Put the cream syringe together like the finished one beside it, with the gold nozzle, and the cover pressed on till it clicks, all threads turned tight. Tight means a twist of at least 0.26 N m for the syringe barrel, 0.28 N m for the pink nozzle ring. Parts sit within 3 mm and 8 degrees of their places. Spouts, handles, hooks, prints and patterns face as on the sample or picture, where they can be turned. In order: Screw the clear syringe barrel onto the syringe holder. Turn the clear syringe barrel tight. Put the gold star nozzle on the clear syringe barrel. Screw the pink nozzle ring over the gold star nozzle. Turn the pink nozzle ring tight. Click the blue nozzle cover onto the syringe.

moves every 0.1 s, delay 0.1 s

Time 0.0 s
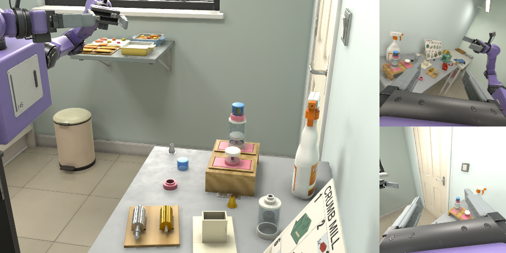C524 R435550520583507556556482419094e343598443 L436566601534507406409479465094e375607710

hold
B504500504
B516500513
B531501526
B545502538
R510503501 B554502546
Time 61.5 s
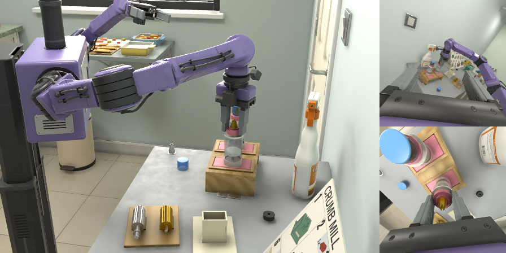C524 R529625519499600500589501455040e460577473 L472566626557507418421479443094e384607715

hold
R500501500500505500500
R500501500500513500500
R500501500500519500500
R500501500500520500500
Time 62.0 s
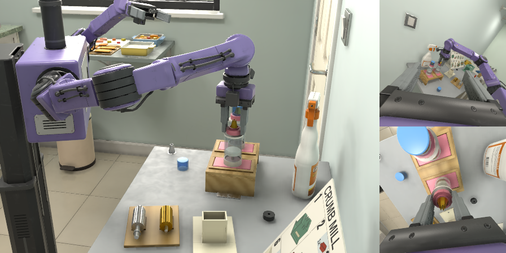C524 R529625520499600500594501465040e460577473 L472566626557507418421479443094e384607715

R500501500500518500500
R500501500500516500500
R500501500500514500500
R500501500500513500500
R500501500500513500500
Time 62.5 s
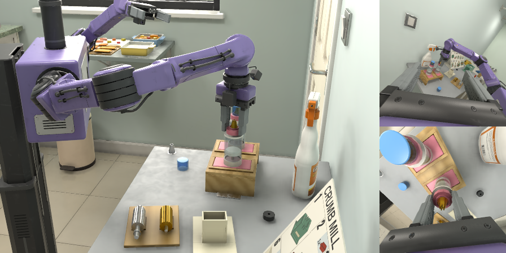C524 R529625520499600500583501444040e460577473 L472566626557507418421479443094e384607715

R500501500500513500500
R500501500500513500500
R500501500500512500500
R500501500500512500500
R500501500500512500500
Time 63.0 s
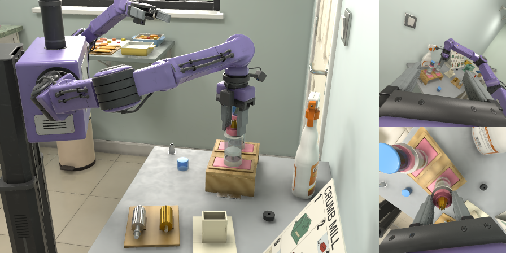C524 R529625520499600500572501430040e460577473 L472566626557507418421479443094e384607715

R500501500500509500500
hold
hold
hold
hold
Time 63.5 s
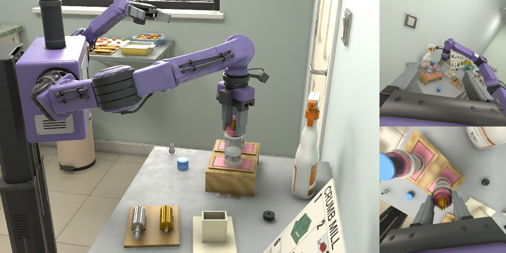C524 R529625520499600500564501423040e460578473 L472566626557507418421479443094e384607715

R500501499500510500500
R500501499500521500500
R500501500500537500500
R500501500500549500500
R500501500500552500500e501508498
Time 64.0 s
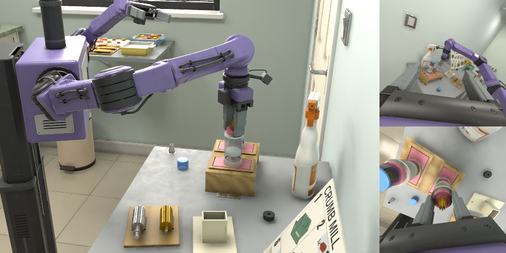C524 R529625520499600501543501410040e460578473 L472566626557507418421479443094e384607715

R500501500500550500500
R500501500500547500500
R501501500500545500500
R501501500500544499500
R501501499500544499500
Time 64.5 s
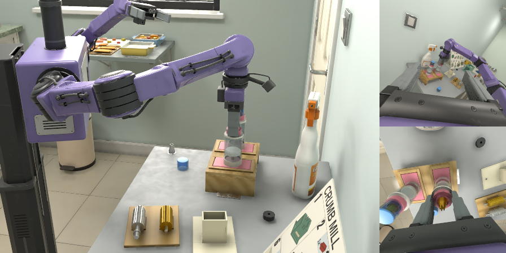C524 R529625520499600501478501403040e461580472 L472566626557507418421479443094e384607715

R501501499500544499500
R500501499500544499500
R500501499500544500500
R500501499500544500500
R500501500500544500500
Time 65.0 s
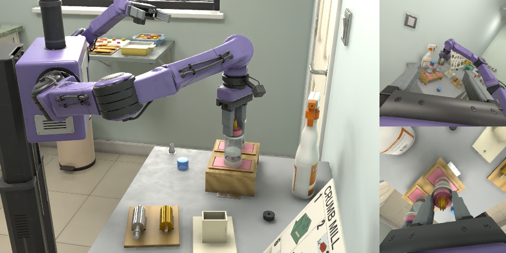C524 R529625520500600501427501432040e461582472 L472566626557507418421479443094e384607715

R500501500500544500500
R500501500500543500500
R500501500500543500500
R500501500500544499500
R500501499500544499500
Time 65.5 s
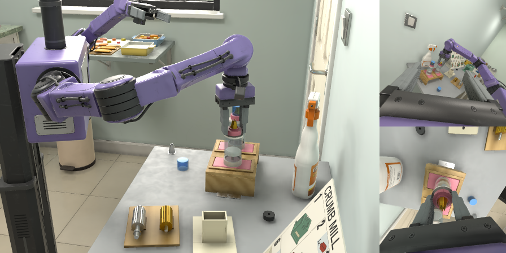C524 R529625520500600501401501485040e461583472 L472566626557507418421479443094e384607715

R500501499500544499500
R500501499500544500500
R500501499500544500500e503508500
R500501499500544500500
R500501499500544500500
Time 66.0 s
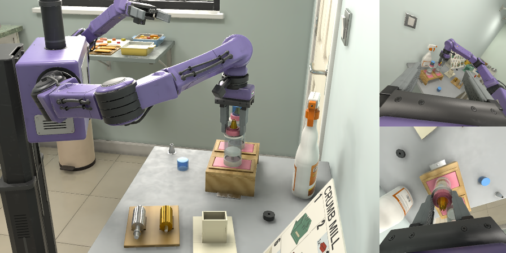C524 R529625520501600500410501543040e461584471 L472566626557507418421479443094e384607715

R500501499500541500500
R500501500500531500500
R500500500500497500500
hold
hold
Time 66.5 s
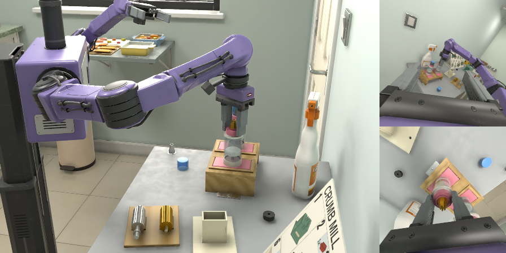C524 R529625520500600500430500571040e462586472 L472566626557507418421479443094e384607715

hold
hold
R500500499500504500500
R500500499500511500500
R500500500500517500500
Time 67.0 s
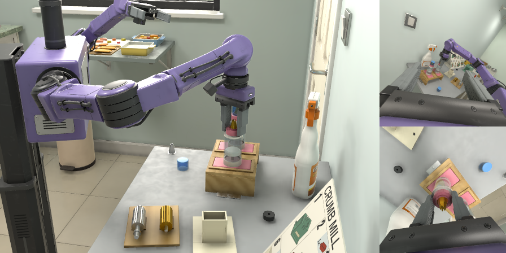C524 R529625520500600500426500567040e462586472 L472566626557507418421479443094e384607715

R500500500500519500500
R500500500500519500500
R500500500500518500500
R500500500500518500500
R500500500500517500500
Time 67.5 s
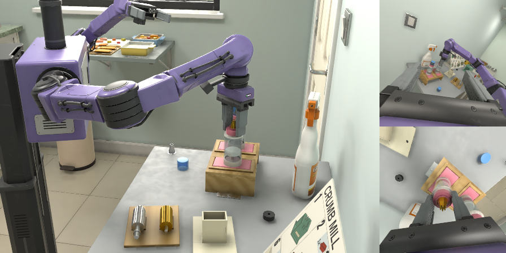C524 R529625520500600500440500580041e462586472 L472566626557507418421479443094e384607715

R500500500500515500500
R499500500500512500500
R499500500500510500500
R499500500500509500500
R499500500500509500500
